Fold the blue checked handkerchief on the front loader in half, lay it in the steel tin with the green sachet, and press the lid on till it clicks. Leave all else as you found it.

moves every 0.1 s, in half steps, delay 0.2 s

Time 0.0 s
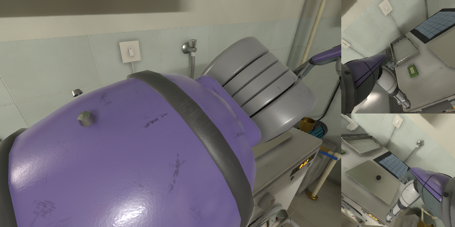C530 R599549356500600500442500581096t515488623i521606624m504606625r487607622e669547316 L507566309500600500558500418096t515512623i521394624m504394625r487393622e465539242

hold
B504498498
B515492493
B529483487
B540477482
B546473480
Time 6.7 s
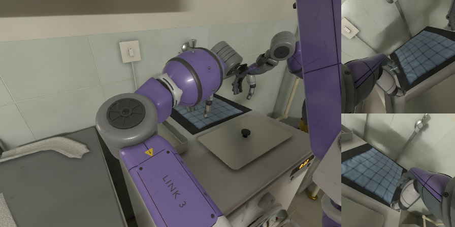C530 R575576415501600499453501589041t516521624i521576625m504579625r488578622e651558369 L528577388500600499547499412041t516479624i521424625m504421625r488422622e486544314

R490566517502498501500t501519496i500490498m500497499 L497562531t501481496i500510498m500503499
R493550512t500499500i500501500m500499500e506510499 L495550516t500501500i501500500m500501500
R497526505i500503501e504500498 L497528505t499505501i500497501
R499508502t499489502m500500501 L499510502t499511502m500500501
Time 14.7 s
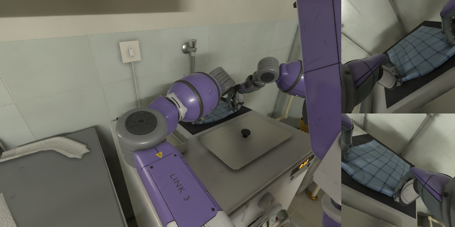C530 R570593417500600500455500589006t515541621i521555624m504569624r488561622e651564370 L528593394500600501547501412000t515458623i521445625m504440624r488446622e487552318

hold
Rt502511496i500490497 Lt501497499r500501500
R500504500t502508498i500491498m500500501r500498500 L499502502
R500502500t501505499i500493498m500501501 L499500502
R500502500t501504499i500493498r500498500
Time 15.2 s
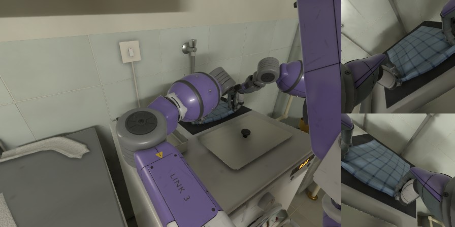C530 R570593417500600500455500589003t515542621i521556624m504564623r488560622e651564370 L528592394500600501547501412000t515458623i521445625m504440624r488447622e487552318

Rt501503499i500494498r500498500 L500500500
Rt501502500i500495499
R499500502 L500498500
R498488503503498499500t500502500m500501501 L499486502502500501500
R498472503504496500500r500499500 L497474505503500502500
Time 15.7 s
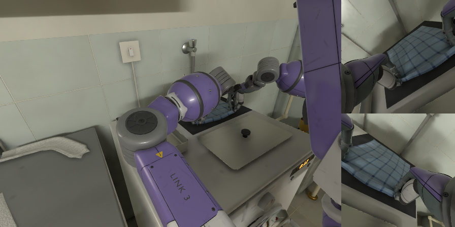C530 R570593417500600500455500590004t515541622i521555625m504565624r488557622e650564370 L528592395500600500547500412000t515458623i521445625m504440624r488447622e487552318

R498464503505496503500 L497468505503500502500
R497466505505498503500m500499500r500499500 L497468505503500502500
R498480503 L500480504503500502500
R499492502r500499500
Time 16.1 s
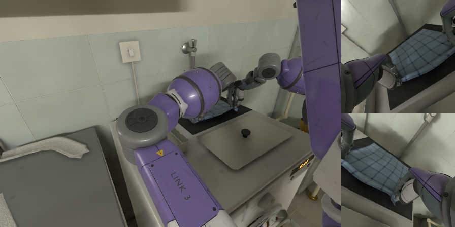C530 R570587417499600503453497588004t515540623i521554625m504566625r488556622e650562371 L528587395499600502547503412000t515458623i521445625m504440624r488447622e488550318

L500500500
hold
hold
hold
R494482513505498503500 L495482511504500500500
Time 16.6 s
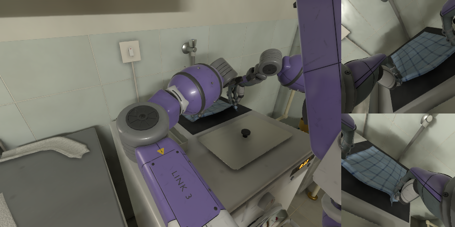C530 R570585418498600504453496588004t515540623i521554625m504565625r488555622e650562371 L528585396498600504547504412000t515458623i521445625m504440624r488447622e488549318

R488464528509498505500 L486464527510500504500
R476458546512500507500 L476458546515500507500
R468462563516500508500 L468464563515498509500e524484507
R461472575518500509500 L461472575517500510500
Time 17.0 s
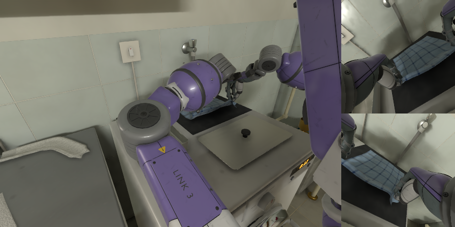C530 R567579424495599509453490588004t515540623i521554625m504565625r488555622e647561372 L525579401495599510547511412000t515458623i521445625m504440624r488447622e490548318

R460482576520500510500e463496515 L460480576520500510500
R461502575522500511500e466504514 L459502574520500510500
R461520575522500511500e471518513 L461520575522500511500
R463542571520500513500e477528511 L463542571522500511500
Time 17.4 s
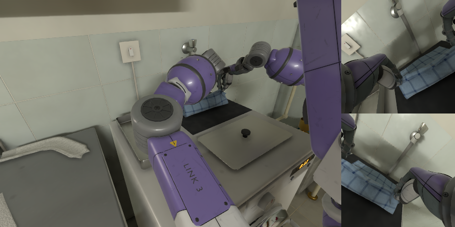C530 R558575440488597522454475585004t515540623i521554625m504565625r488555622e638560376 L516575418488597522546525415000t515458623i521445625m504440624r488447622e496548321

R467554565520500513500 L467554565522500511500
R476554546519500512500 L478556547520500510500
R486554527515500507500 L486554527514500508500
R494536513 L494536513
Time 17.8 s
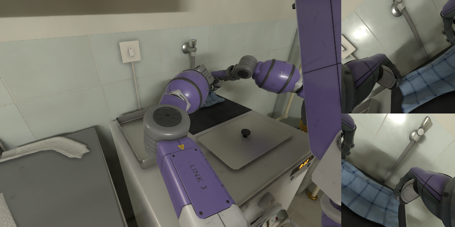C530 R551584454481592535456460581004t515540623i521554625m504565625r488555622e634566378 L510584431481592536543540419000t515458623i521445625m504440624r488447622e498556325

hold
L500500500
hold
hold
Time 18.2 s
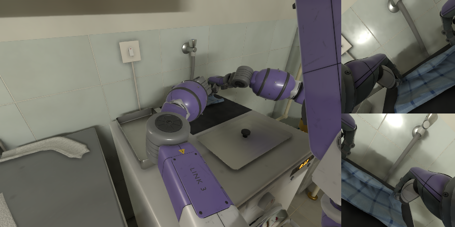C530 R550589455480590538457456579004t515540623i521554625m504565625r488555622e634569378 L509589433479590538543543421000t515458623i521445625m504440624r488447622e498559325

hold
R500498500t500502500 L500498500t501497499
R500494500t500496500i500503500m500503500r500506500 L500494500t501504500i500497500m500496501r499494500
R505480496490502496500t500485501i500515501m500509500r500513500 L501480494491500495500t500516501i501486500m500488501r500488500
R510468487480502490500t500477502i500521501m500512501r500517500 L506470487481500488500t500524501i500480500m500484501r500476500
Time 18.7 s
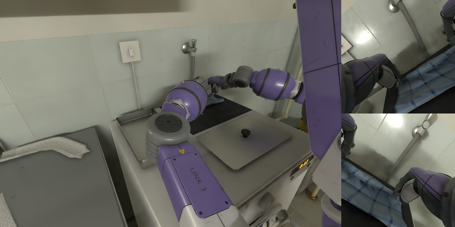C530 R550588455480590538457457579005t515540623i521554625m504565625r488556622e634569378 L508588433479590538543543421001t515459623i521445625m504440624r487446622e498559325

R517470475473500486500t500480501i500520500 L513472475473500486500t500521501i500481500m500487500r500481500
R525486466468500483500r500511500 L518486464468500483500m500493500r500487500
R529498464467500482500 L518498459467500482500e513480498
R528508466468500483500 L518510459468500483500t500502500e510488499
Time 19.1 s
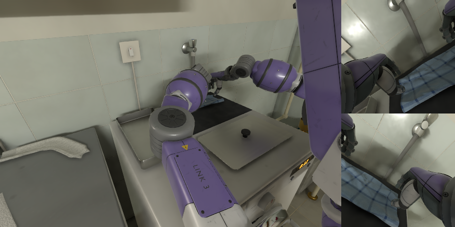C530 R555584450489597522454476586044t515518624i521576625m504577626r488573622e631563378 L511584428489597522546524415043t515482624i521424625m504424625r487424622e502555326

R521526473475500487500 L513524471477500488500e504500500
R513538482484500492500 L509540482484500492500
R505538491491500495500 L502538492490500496500
R502528497495500497500 L502528497495500497500
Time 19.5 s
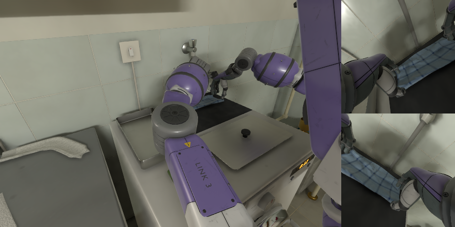C530 R560588444498600504453496588046t515516624i521577625m504577626r488577622e631562378 L514588420498600504547504412046t515484624i521423625m504423625r487422622e503554326

R500514500 L499514497
R500504500
hold
hold
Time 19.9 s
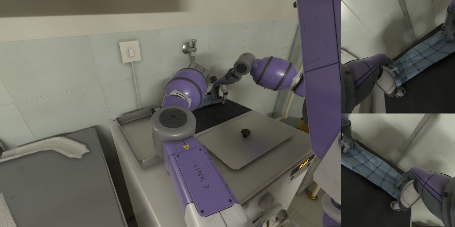C530 R560592443499600501453499588046t515516624i521577625m504577626r488577622e631563378 L515592420500600502547502412046t515484624i521423625m504423625r487422622e502556326

Rt500503500i500498500m500496499r500497500 Lt500497500i500503500m500502500r500503500
Rt500505500i500496500m500494499r500495500 L502500501t500494500i500505500m500505500r500506500
R498500499t500505500r500495500
Rt500504500i500496500m500496500r500494500 L502500501t500495500i500505500m500505500r500506500
Rt500504500i500496500m500496500r500494500 Lt500496500i500505500m500504500r500506500
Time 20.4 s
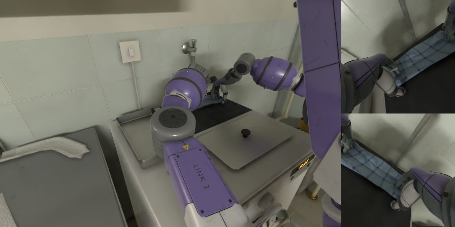C530 R560592443499600501453498588039t515519624i521575625m504573625r488574622e631563378 L515592420500600502547502412039t515480624i521426625m504426625r487426622e502556326

Ri500496500m500496500r500494500 Lt500496500i500505500m500504500r500506500
Rt500503500i500496500m500496500r500494500 Lt500496500i500505500m500504500r500506500
Rt500504500i500497500m500496500r500494500 Lt500496500i500505500m500504500r500506500
Ri500496500m500496500r500494500 Lt500496500i500505500m500504500r500506500
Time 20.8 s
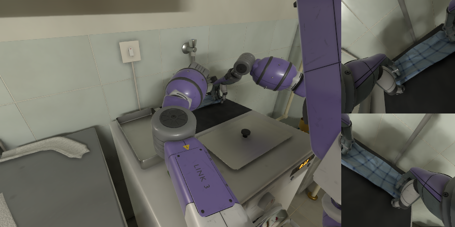C530 R560592443499600501453498588030t515524624i521570625m504568625r488567622e631563378 L515592420500600502547502412029t515475624i521432625m504431625r487433622e502556326

Rt500504500m500496500r500494500 Lt500495500i500505500m500504500r500506500
Rt500504500i500496500m500496500r500494500 Lt500495500i500505500m500505500r500506500
Rt500504500i500496500m500496500r500494500 Lt500495500i500505500m500505500r500506499
Rt500504500m500496500r500494500 Lt500495500i500505500m500505500r500506499
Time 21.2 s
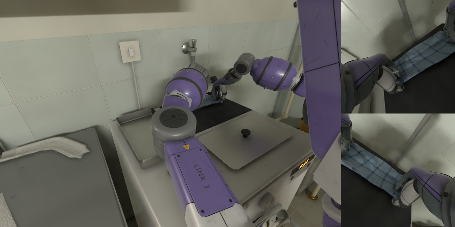C530 R560592443499600501453498588022t515528624i521566625m504563625r488560622e631563378 L515592420500600502547502412018t515470624i521438625m504436625r487441622e502556326

Rt500504500i500496500m500496500r500494500 Lt500495500i500506500m500505500r500506500
Rt500504500i500496500m500496500r500494500 Lt500495500i500506500m500505500r500505500
Rt500504500i500496500m500496500r500494499 L500502500t500495500i500506500m500505500r500505500
Rt499504500i500496500m500496500 Lt500494500i500506499m500505500r500504500
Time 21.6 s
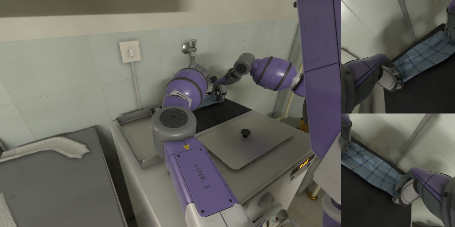C530 R560592443499600501453498588012t516532624i521561625m504558625r487552622e631563378 L515592420500600502547502412006t515465625i521444626m504442625r487448622e502556326

Rt499505500i500496500m500496500 Lt500493500i500507499m500505500
Rt500505500i500496500m500495500r500499500 Lt500492499m500506499
Rt500505500i500496500m500495500 Lt500496498m500506499
Rt500505500i500495500m500495500 Lt500494498i500503499m500505499
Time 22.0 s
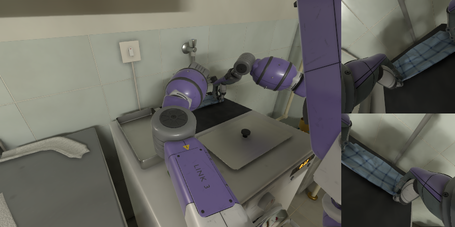C530 R560592443499600501453498588003t515537624i521556625m504553625r487547621e631563378 L515592420499600502547502412000t515463626i521449626m504446626r487452622e502556326

R499498502t500506500i500495500m500495500 L499502502t501488496i499505498m500503498
R500486500i500494499 L500488500t501482495i499507497m500503498
R500472500t500503499i499492498 L500472500
R500458500t501509497i499495498m501496498 L500456500t501483495
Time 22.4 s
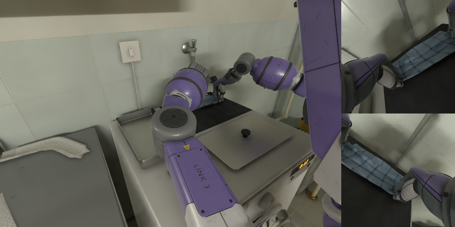C530 R560592443499600501453499588000t515538626i522554626m503550627r487547621e630563378 L515592420500600502547502412000t515464626i521451625m504449626r487453622e503556326

R500452500t501514495i499493497m501494497 L500450500t501484495m501502499
R502454501t501518494i499492497m501494497 L500452500t501485495
R500460500t501516495i499492497 L500458500i499507498
R500474500 L500476500
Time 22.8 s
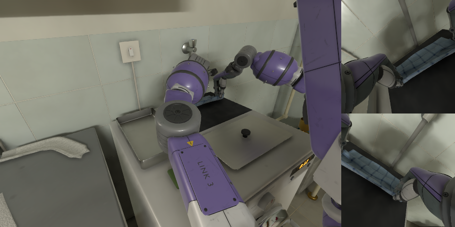C530 R560583443499600501453498588000t515538626i522553626m504549627r487547621e628559378 L515583420500600502547502412000t515463626i521450625m504450625r487453622e506551327

L500492500t501486496
Rt501515496
Ri499493498 Li500507497
Rt501514496m500495497
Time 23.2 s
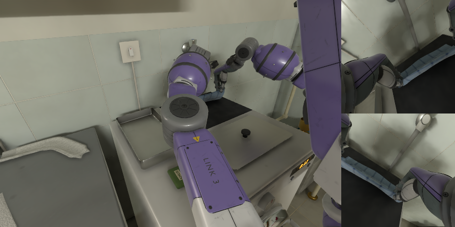C530 R560578443499600501453498588000t515538626i521553626m504549627r487547621e627557378 L515578420500600502547502412000t515462626i521449626m504450625r487453622e508550327

hold
hold
R494480494502494501500 L498478487499494497500
R488454488505486503500 L498454473499484494500
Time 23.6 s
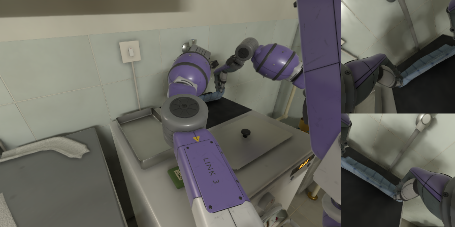C530 R560578443499600501453498588000t514538626i521554627m503549626r487547621e627557378 L515578420499600502547502412000t515461626i522448626m504449625r487453622e508550327

R483428482508476502500 L497428458500476493500
R476416478510470504500e488466493 L496416449499470490500
R459424475511466505500 L493424435499466490500e478450470
R444440473513464506500 L492440422498464487500
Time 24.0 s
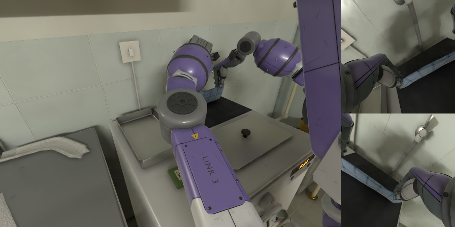C530 R557567441497600505442494581000t514538626i521554627m503549626r487547621e625553378 L515567414503600502558499419000t515461625i522448626m504449625r487453622e506543324

R428460468511464505500 L491460412498464487500
R421474468511466505500 L489474411497464486500m500502499
R414482468511464505500 L488480413496462488500
R412488467511464505500e453496500 L488486420497462489500
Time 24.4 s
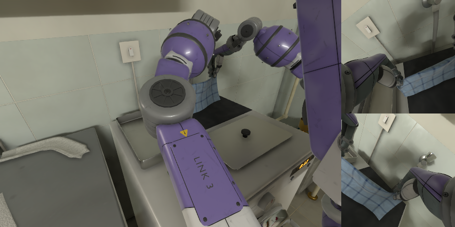C530 R544556435491599512424486563000t514538626i521554627m503549626r487547621e618550378 L513556397512599504577493437000t515461625i522448626m504449625r487453622e495536315

R408494467513464506500e452498498 L488494432498464487500
R399498466513464506500e440502498 L487498441497464486500e470486468
R397500465511466505500e430504495 L487502448497464486500e478478468
R399502462511466505500e429502489 L488502450497464486500e478482470
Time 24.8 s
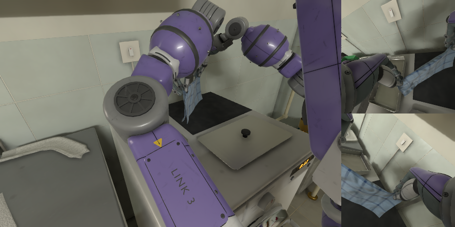C530 R524553428484597518410478538000t514538626i521554627m503549626r487547621e606549377 L511553381520598508591485460000t515461625i522448626m504449625r487453622e487534309

R400504457511466505500 L489504456497466489500e482486472
R402504454510470506500 L487504464497468489500e486484473
R400506448509470505500 L487506468497470489500e488484474
R408510448510472504500 L487510471499472490500e486490477
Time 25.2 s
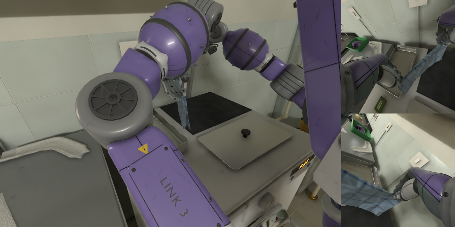C530 R501554419476595521405473513000t514538626i521554627m503549626r487547621e590550374 L508554371526596512596476486000t515461625i522448626m504449625r487453622e483530302

R422538455508478502500 L488538474500478493500e472510481
R440568468505486503500 L483570478499486494500e462530486
R450588474503492502500 L470588479498492496500
R448592473 L455590475498498499500
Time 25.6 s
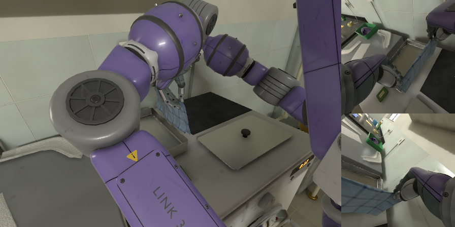C530 R483559409470593521405471494000t515538626i521554627m503549626r487547621e578554371 L506559365529594517595470504000t515461625i522448626m504449625r487453622e477532297

R439582465 L440580463
R429572459 L430572457
R431562460 L431562460e452538440
R438558464 L436556463e462532444
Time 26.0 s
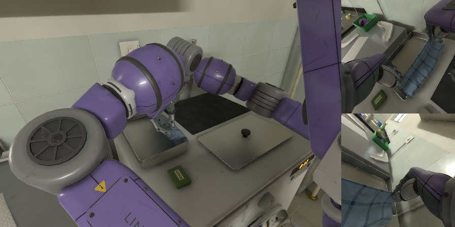C530 R470578402469593521405470491000t515538626i521554627m503550626r487547621e572563369 L495578359530594517595469506000t515460625i522448626m504449625r487453622e464543289

R455540475e464506475 L454540472
R468526483e475498480 L471528482
R485512493e489494491 L486512492
L495506497
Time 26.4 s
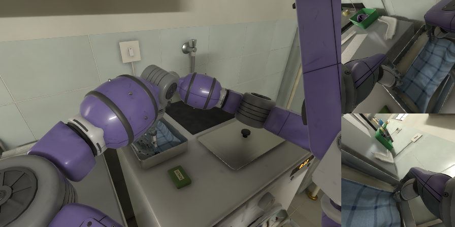C530 R458588395469593521405470491000t515538626i521554627m503550626r487547621e563565364 L483588352530594517595469506000t515460625i522448626m504449625r487453622e458548279

hold
hold
hold
R510482506 L510488506
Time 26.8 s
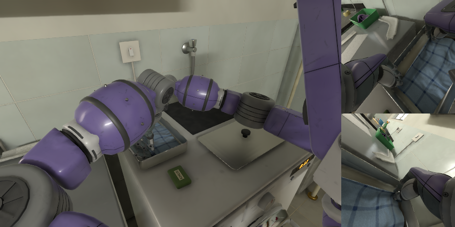C530 R458589394469593522405470491000t515538626i521554627m503550626r487547621e563565363 L482589351529594517595470506000t515461625i522448626m504450625r487453622e458549279

R524464515 L524470515
R543450526 L544452524t500490497i499508498
R554448531e543472526 L555446529t500492497i499507498m500501499
R558444536e546472524 L561444535
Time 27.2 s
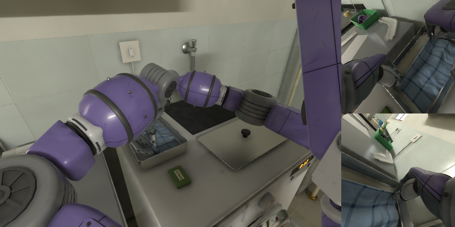C530 R462583397469593522405470491000t515538626i521554627m503550626r487547621e567562366 L486583354529594517595469506000t515460625i522448626m504449625r487453622e461546283

R559446534e539474521 L559446534
R556442532e537474516 L554444531
R549438530e526470507 L550438529t501491498
R534440521 L537440520t501490498
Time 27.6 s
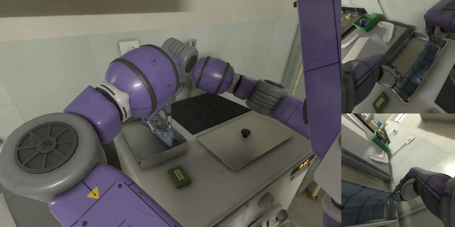C530 R475571404469592522405470491000t515538626i521554627m503550626r487547621e577556371 L499571361529594517595469506000t515461625i522448626m504449625r487453622e470538293

R522446511 L522448511t501489497i498507497
R509472505 L508472502i498508497m500502499
R501490503 Lt501491497
L499500502t501493498i499508498
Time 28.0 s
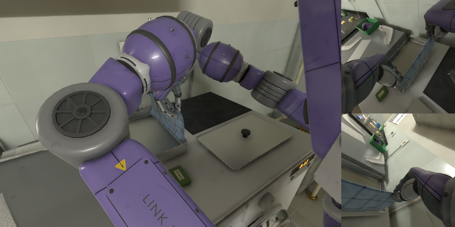C530 R480561407469593522405470491000t515538626i521554627m503550626r487547621e578551370 L504561364530594517595469506000t514459625i522447626m504448625r487453622e477532297

R500500500 L500500500
hold
hold
hold
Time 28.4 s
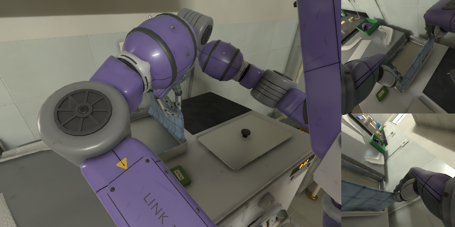C530 R480561407469593522405470491000t515538626i521554627m503550626r487547621e578551370 L504561364530594517595469506000t514460625i521448626m504449625r487453622e477532298

hold
hold
R502518504 L502518501
R501534503 L502534501t501491497i499508497
R487536494 L488534493
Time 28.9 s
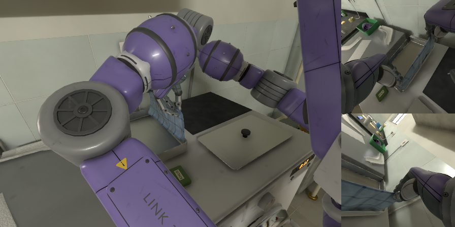C530 R480562407469592522405470491000t515538626i521554627m503550626r487547621e578552370 L505562364529594517595469506000t514460625i521448626m504449625r487453622e476533298

R470526484 L471524482
R459520475 L459520475t501489497
R458524477 L459522475e470512465
R465530481 L466528479
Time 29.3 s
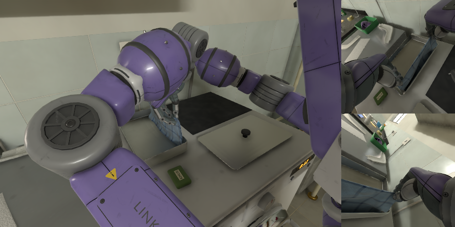C530 R475568405469593522405470491000t515538626i521554627m503550626r487547621e576555370 L499568361529594517595469506000t514461625i521449626m504449625r487453622e471537294

R470534484 L469532481
R470538484 L471536482
R470538484e486512492 L473536483
R472540485 L473538483
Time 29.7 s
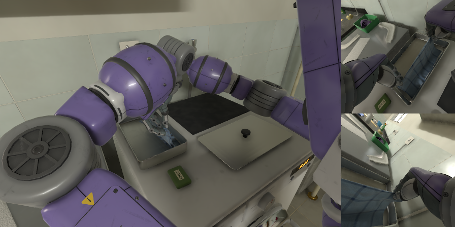C530 R468575401469593521405470491000t515538626i521554627m503550626r487547621e571559368 L492575357530594517595469506000t514460626i521449626m504449625r487453622e465541288

R473538486 L471538482
R470540484 L471538482
R472536485 L473536483
R474534484 L477532484
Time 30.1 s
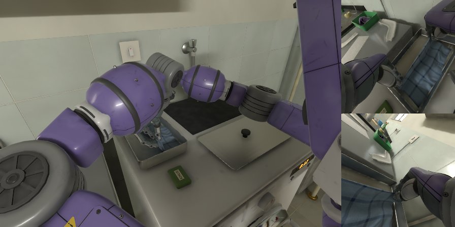C530 R462583397469593521405470491000t515538626i521553627m503550626r487547621e567562366 L486583354530594517595469506000t514460626i521449626m504449625r487453622e461546283

R480528490e490502489 L480526487
R490516494 L488514493
hold
hold
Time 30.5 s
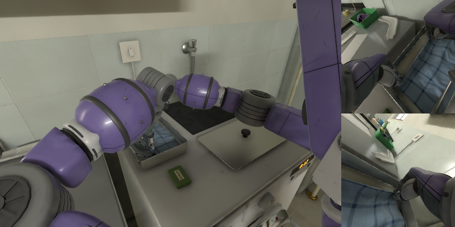C530 R458589395469593522405470491000t515538626i521554627m503550626r487547621e564563364 L482588351530594517595469506000t514460626i521449626m504449625r487453622e458549279

hold
R499500502
hold
hold
R496496500500492500500
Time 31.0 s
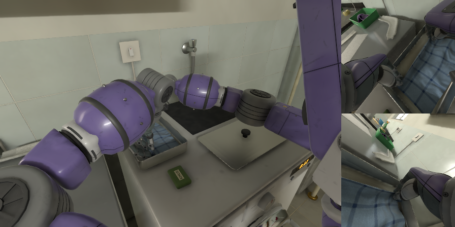C530 R458589395469593522405470491000t515538626i521554627m503550626r487547621e564563364 L482588351530594517595469506000t514460626i521449626m504449625r487453622e458549279

R492494498500484500500
R489492495500478500500
R489494495500480500500
R491496495499486502500
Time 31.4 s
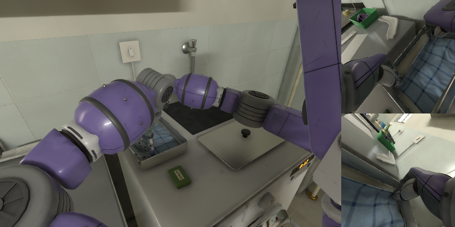C530 R457588394467593519406470484000t515538626i521553627m503550626r487547621e559563359 L482588351530594517595469506000t514460626i521448626m504449625r487453622e458549279

R498500496 L501500498
hold
hold
hold
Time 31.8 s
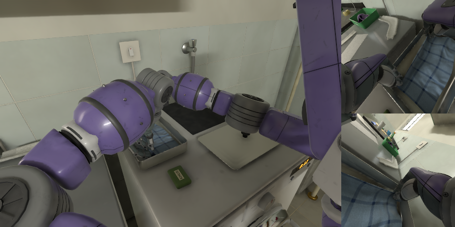C530 R455588393465592516408469476000t515538626i521553627m503549626r487547621e554561354 L482588351529594517595469506000t514460626i521448626m504449625r487453622e458549279

R500496500m501495498 L502496501
R500492500t500508497i500497498m501500498r500505501 L503490502t501494498i499503499m500498500r500496500
R503482499t500498498i500506499m501509499r500512501 L502478504t501504499i500493501m500491501r500488501
R504468498t500491498i500514500m500517500r500516501 L501466506t501511499i499492499m500487500r500485501e508478502
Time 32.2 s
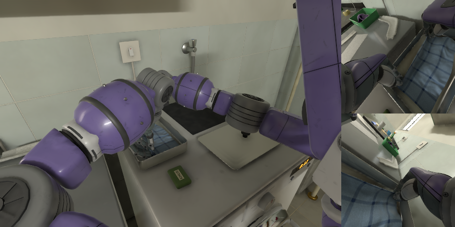C530 R455587393465592516408469477000t515538626i521553626m503550627r487548622e553561353 L482587351530594517595469506000t514460625i521448626m504448625r487452622e458549279

R508450495t500489499i500512499m500514499r501510499 L500450507t501511499i500487499m500488500r501490499
R508444491i500507500r500509499 L499444509i500489499r500491499
R505462496m500502499 L499462509
R501486498 L500486504i500497500r500496500
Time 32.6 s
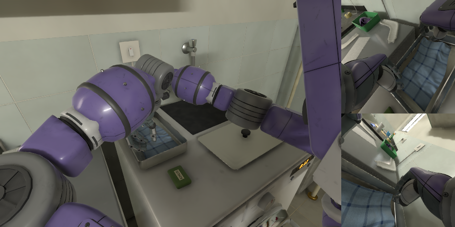C530 R457578393465592516408469477021t515529624i521566625m504566625r488562621e554556352 L482578353530594517595469506019t515471624i521438625m504435625r488438621e460544281

Rr500501500
R500500500
R503498499501500498500t500497500i500503499m500503500r500503500 L499500502502502501500t500502500i500497500m500498500r500498500
R510496499t500492500i500508499m500508500r500508500e523502528 L493498500501510506500t500508500i500492500m500492500r500492500
